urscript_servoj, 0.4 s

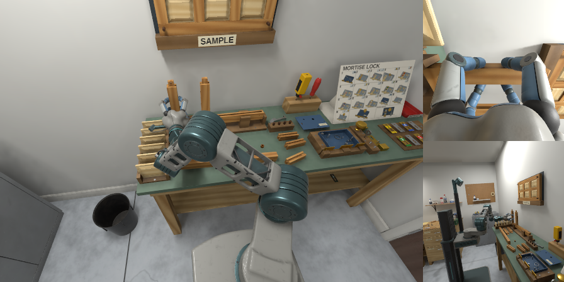R joints 26 -87 52 102 75 -28 105, 709 216 138, 100 3 0, 2 -71 71, 53, tips 0 -35 156, 35 0 157, 0 37 156, -36 0 157. Torso joints 556. Base. Head -9 49. Camera 17 151 656, 65 -10 -75, -15 -99 0
servoj([0.4611, -1.5229, 0.9135, 1.7742, 1.3159, -0.4813, 1.8389])
rq_move(171)
set_thumb([0.000, -0.035, 0.156])
set_index([0.035, 0.000, 0.157])
set_middle([0.000, 0.037, 0.156])
set_ring([-0.036, 0.000, 0.157])
set_torso([0.556])
set_base([0.000, 0.000, 0.0000])
set_head([-0.1494, 0.8480])

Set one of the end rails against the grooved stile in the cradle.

servoj([0.4612, -1.5237, 0.9152, 1.7752, 1.3139, -0.4790, 1.8411])
rq_move(156)
set_thumb([0.000, -0.041, 0.156])
set_index([0.041, 0.000, 0.157])
set_middle([0.000, 0.043, 0.157])
set_ring([-0.042, 0.000, 0.157])
set_base([0.000, 0.000, -0.0003])
